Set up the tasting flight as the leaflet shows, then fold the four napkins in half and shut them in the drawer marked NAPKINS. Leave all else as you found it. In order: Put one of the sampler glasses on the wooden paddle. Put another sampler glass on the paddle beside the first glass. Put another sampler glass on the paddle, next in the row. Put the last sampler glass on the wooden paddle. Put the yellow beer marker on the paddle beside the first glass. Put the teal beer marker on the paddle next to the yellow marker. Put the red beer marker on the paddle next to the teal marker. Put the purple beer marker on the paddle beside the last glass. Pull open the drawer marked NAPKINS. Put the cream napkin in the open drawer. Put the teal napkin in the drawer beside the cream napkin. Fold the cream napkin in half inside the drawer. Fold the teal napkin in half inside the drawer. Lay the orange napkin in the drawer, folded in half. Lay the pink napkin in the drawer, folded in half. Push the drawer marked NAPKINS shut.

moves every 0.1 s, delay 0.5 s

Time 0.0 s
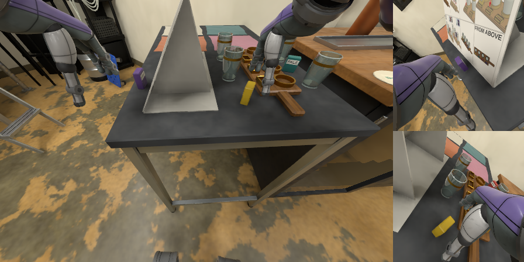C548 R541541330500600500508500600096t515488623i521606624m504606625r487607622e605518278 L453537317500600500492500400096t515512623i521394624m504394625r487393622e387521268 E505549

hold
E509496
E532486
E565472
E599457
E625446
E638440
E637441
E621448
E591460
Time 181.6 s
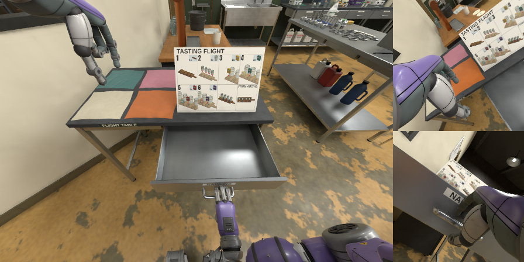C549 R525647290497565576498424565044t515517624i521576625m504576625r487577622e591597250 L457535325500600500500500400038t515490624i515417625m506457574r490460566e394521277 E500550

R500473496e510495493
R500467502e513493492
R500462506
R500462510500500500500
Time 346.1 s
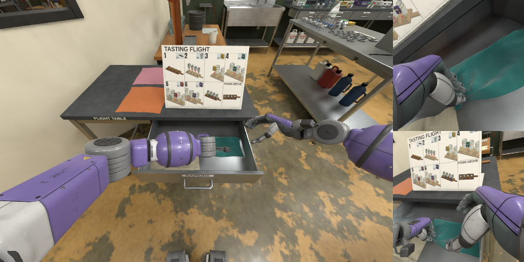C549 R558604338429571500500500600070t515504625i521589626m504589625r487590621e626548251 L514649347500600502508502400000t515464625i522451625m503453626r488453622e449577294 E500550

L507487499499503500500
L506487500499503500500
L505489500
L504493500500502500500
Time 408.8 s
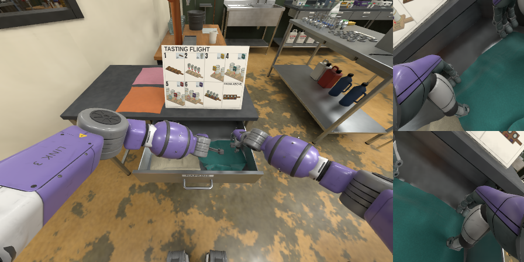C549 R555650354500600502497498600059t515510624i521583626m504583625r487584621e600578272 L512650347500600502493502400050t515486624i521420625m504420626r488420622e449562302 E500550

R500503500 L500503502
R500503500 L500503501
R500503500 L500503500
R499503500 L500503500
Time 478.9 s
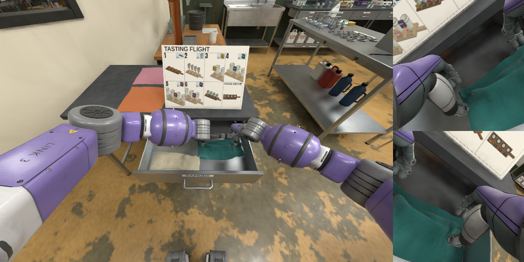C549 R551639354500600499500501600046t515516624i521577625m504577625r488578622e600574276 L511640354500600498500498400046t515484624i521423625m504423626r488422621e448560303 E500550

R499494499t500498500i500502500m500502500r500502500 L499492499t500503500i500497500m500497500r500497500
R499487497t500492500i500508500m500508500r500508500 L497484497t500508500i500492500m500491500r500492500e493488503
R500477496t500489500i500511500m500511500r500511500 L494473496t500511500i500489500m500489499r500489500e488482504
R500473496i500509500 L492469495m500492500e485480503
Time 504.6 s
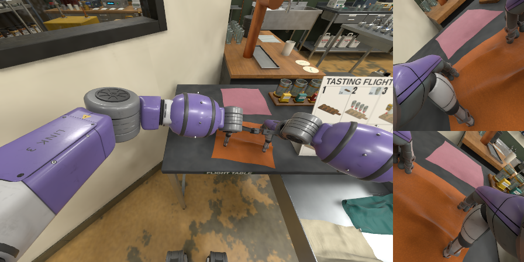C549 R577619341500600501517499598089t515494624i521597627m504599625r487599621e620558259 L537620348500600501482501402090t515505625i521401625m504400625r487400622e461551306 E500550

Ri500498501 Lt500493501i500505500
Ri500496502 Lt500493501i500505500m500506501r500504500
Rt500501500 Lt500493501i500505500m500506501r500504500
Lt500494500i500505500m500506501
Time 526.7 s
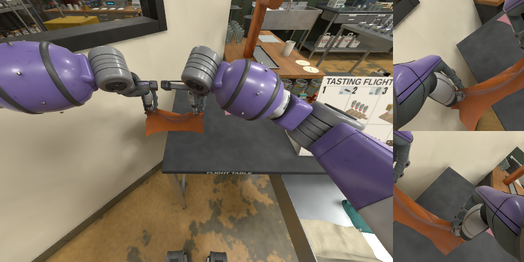C549 R499584351500600500500500600000t515533624i521546624m504545624r487547622e568557303 L459584351500600500499500400000t516459623i521443624m503453625r487452622e397530282 E500550

R473500503 L473500504
R481499503 L482500502
L490500501
R497500500
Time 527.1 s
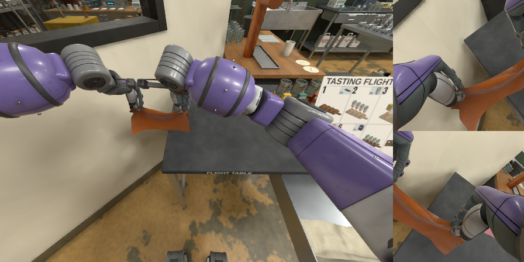C549 R487585352501600500500500600000t515533624i521546624m504545624r487547622e558556305 L447584352500600500500500400000t516459623i521443624m503453625r487452622e392531276 E500550

hold
hold
hold
hold
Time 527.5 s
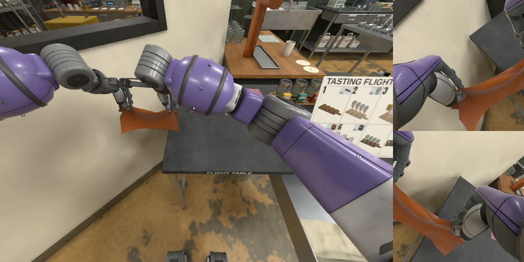C549 R477584354501600500500500600000t515533624i521546624m504545624r487547622e547554306 L437585353500600500500500400000t516459623i521443624m503453625r487452622e389531271 E500550

hold
hold
hold
B499500500
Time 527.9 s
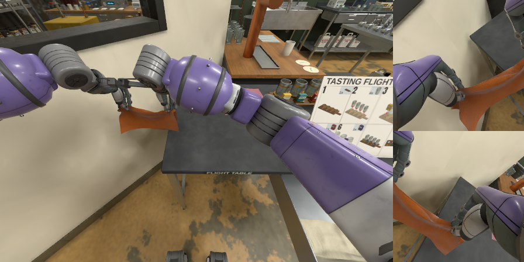C549 R476585353500600500500500600000t515533624i521546624m504545624r487547622e546554306 L436585353500600500500500400000t516459623i521443624m503453625r487452622e388531271 E500550

B493498500
B483494500
B471490500
B459486500
B449483500
B442481499
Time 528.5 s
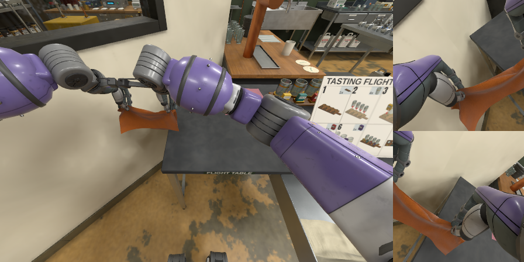C549 R476585353500600500500500600000t515533624i521546624m504545624r487547622e547554306 L437585353500600500500500400000t516459623i521443624m503453625r487452622e388531270 E500550

B439480499
B438479500
B439480500
B442481500
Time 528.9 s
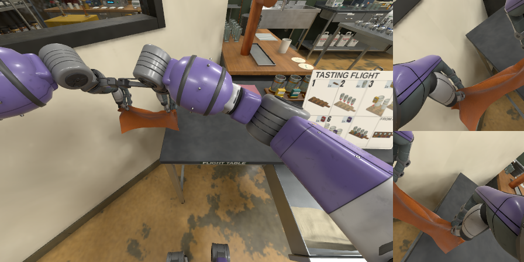C549 R477585353500600500500500600000t515533624i521546624m504545624r487547622e547554305 L437585353500600500500500400000t516459623i521443624m503453625r487452622e389531270 E500550

B449483499
B458486500
B469490500
B480493500
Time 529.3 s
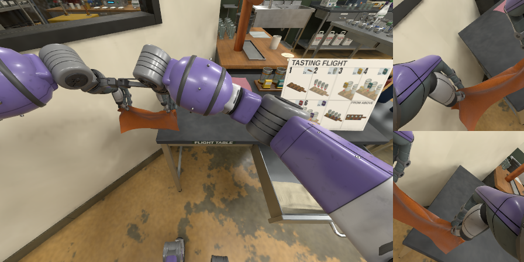C549 R476585353500600500500500600000t515533624i521546624m504545624r487547622e545554309 L437585353500600500500500400000t516459623i521443624m503453625r487452622e387531274 E500550

hold
B499498500
B501497500
B500494500
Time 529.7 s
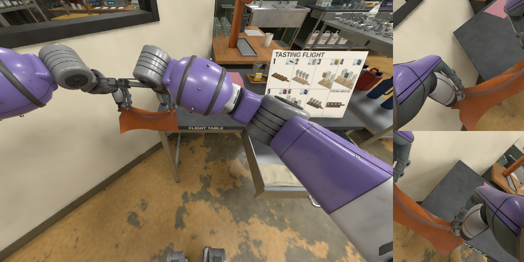C549 R476584354500600500500500600000t515533624i521546624m504545624r487547622e546554306 L436584354499600500500500400000t516459623i521443624m503453625r487452622e388531271 E500550

B499491500
B498488500
B498486500
B498483501
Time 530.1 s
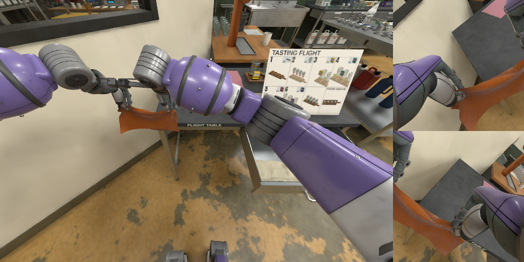C549 R477585353500600500500500600000t515533624i521546624m504545624r487547622e547554305 L437585353500600500500500400000t516459623i521443624m503453625r487452622e389531270 E500550

B498481501
B498479500
B498477500
B498475500
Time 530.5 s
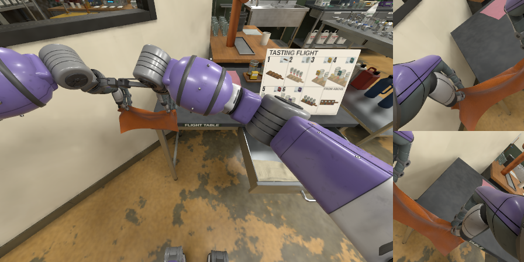C549 R476585353500600500500500600000t515533624i521546624m504545624r487547622e547554306 L436585353500600500500500400000t516459623i521443624m503453625r487452622e389531271 E500550

B498472501
B497470501
B497468501
B497467500
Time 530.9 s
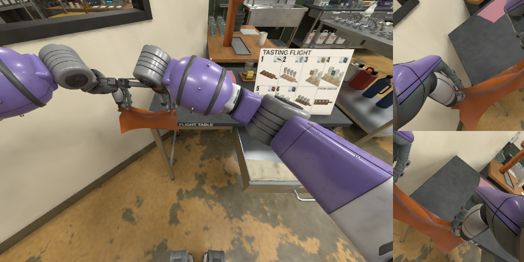C549 R476585353500600500500500600000t515533624i521546624m504545624r487547622e545554306 L437585354500600500500500400000t516459623i521443624m503453625r487452622e387531271 E500550

B497466500
B497464501
B497463501
B497462501
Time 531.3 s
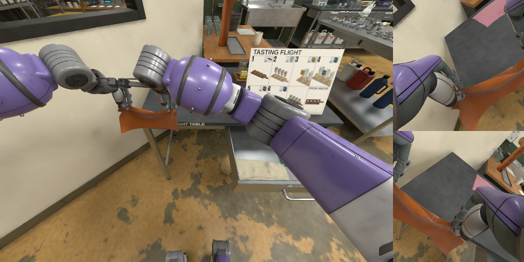C549 R476585353500600500500500600000t515533624i521546624m504545624r487547622e546554306 L436585353500600500500500400000t516459623i521443624m503453625r487452622e388531271 E500550

B497461501
B496460501
B496459500
B496458500
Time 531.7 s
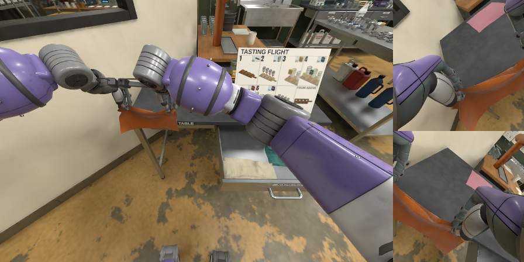C549 R476585353500600500500500600000t515533624i521546624m504545624r487547622e547554306 L437585353500600500500500400000t516459623i521443624m503453625r487452622e389531271 E500550

B497459501
B496458501
B496458501
B496458501
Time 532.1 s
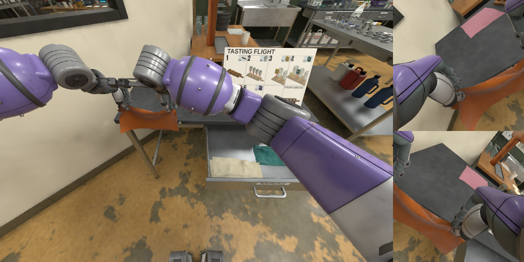C549 R477585353500600500500500600000t515533624i521546624m504545624r487547622e547554306 L437585353500600500500500400000t516459623i521443624m503453625r487452622e389531271 E500550

B497458501
B497459500
B496459501
B496460501
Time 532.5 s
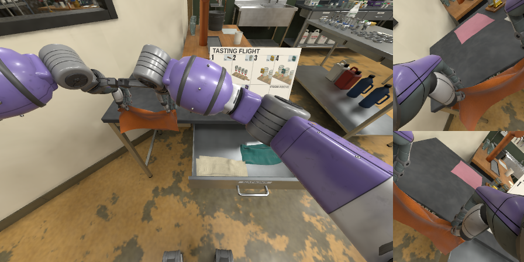C549 R477585353500600500500500600000t515533624i521546624m504545624r487547622e547554305 L437585353500600500500500400000t516459623i521443624m503453625r487452622e389531270 E500550

B497461501
B497462500
B497463501
B497465501
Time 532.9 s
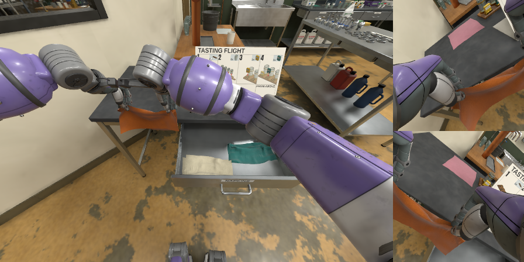C549 R477585353500600500500500600000t515533624i521546624m504545624r487547622e547554305 L437585353500600500500500400000t516459623i521443624m503453625r487452622e389531270 E500550

B497467501
B497468500
B497470500
B497471500
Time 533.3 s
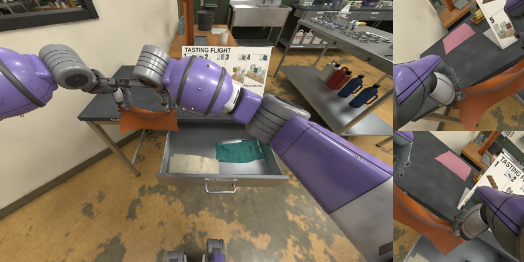C549 R476585353500600500500500600000t515533624i521546624m504545624r487547622e545554306 L436585353500600500500500400000t516459623i521443624m503453625r487452622e387531271 E500550

B498473501
B498475501
B498478501
B498480500
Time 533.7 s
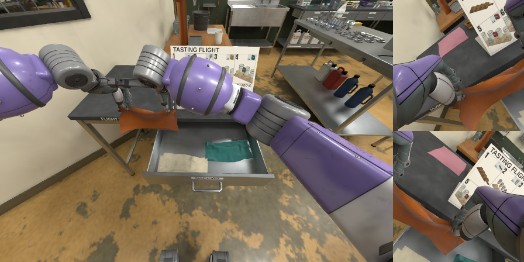C549 R476585353500600500500500600000t515533624i521546624m504545624r487547622e546554306 L436585353500600500500500400000t516459623i521443624m503453625r487452622e388531271 E500550

B498482500
B499484500
B499487500
B499490500
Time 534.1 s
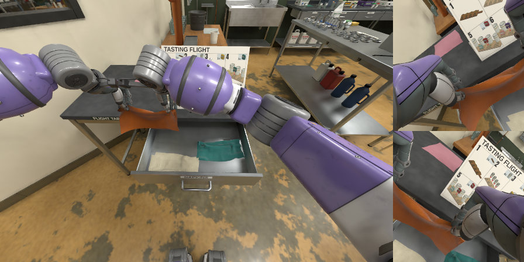C549 R476585353500600500500500600000t515533624i521546624m504545624r487547622e546554306 L436585353500600500500500400000t516459623i521443624m503453625r487452622e388531270 E500550

B499492500
B500494500
hold
hold
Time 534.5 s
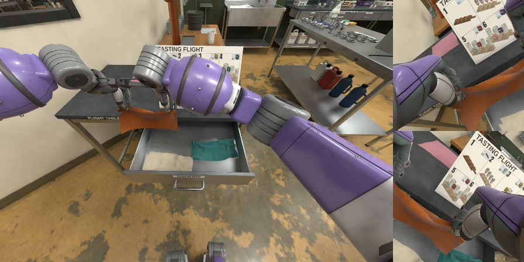C549 R476585353500600500500500600000t515533624i521546624m504545624r487547622e546554306 L436585353499600500500500400000t516459623i521443624m503453625r487452622e388531271 E500550

hold
hold
hold
hold
